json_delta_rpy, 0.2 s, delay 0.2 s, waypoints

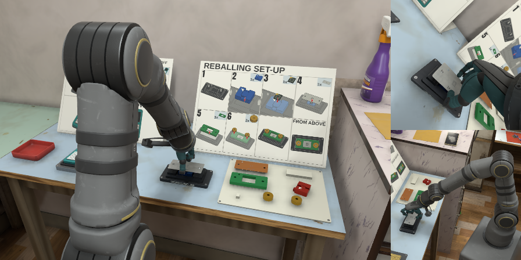R 461 144 30, 1 -4 -100, 96 28 0, 24, tips 13 14 90, 13 65 91, 6 37 57. Base. Camera -111 -244 504, 75 47 -46, 53 -85 -1

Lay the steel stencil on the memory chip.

{"arm": {"position": {"x": -0.7, "y": -1.1, "z": -1.5}, "rotation": {"roll": 0.0, "pitch": 0.0, "yaw": -0.1}, "grip": 0.27, "thumb": {"thumb_x": 0.1, "thumb_y": 1.5, "thumb_z": -0.4}, "index": {"index_x": 0.1, "index_y": -1.8, "index_z": -0.5}, "middle": {"middle_x": 0.0, "middle_y": 0.0, "middle_z": -0.1}}, "base": {"forward": 0.2, "left": -0.4, "turn_left": 0.0}}
